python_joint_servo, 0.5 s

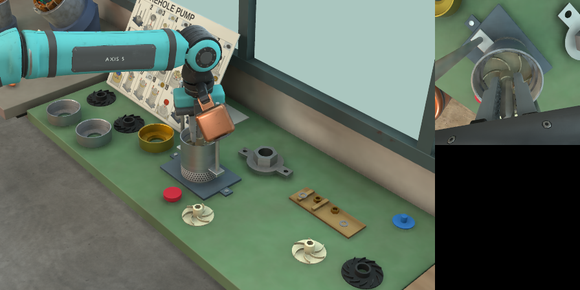R joints 13 19 80 0 80 104, 828 -176 915, 0 0 -100, 89 -45 0, 18. Camera 85 -1229 1779, 50 66 -57, 80 -60 0
arm.servo_j([0.224, 0.330, 1.405, -0.002, 1.403, 1.813])
arm.gripper.move(0.018)

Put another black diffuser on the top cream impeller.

arm.servo_j([0.225, 0.328, 1.376, -0.001, 1.435, 1.813])
arm.gripper.move(0.030)
